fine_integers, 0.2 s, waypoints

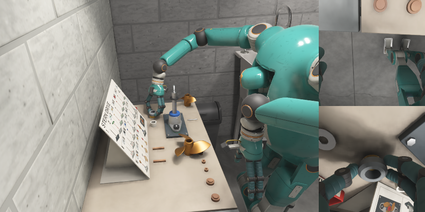R 543 -257 829, 21 24 -95, -72 70 2, 35, tips 0 -26 145, 12 24 146, -12 26 147. L 276 307 907, 0 0 -100, 0 -100 0, 126, tips 0 75 145, 12 -74 147, -12 -74 147. Base. Camera 535 842 1453, -2 -88 -47, -100 5 -5
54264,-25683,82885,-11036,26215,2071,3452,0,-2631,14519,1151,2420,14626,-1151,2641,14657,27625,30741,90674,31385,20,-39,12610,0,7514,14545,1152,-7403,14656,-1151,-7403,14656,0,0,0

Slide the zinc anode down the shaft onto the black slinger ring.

54264,-25683,83485,-11036,26211,2071,2006,0,-1651,14221,1151,1756,14432,-1152,1754,14457,27619,30742,90670,31386,20,-40,12610,0,7514,14545,1152,-7403,14656,-1151,-7403,14656,-6,16,0
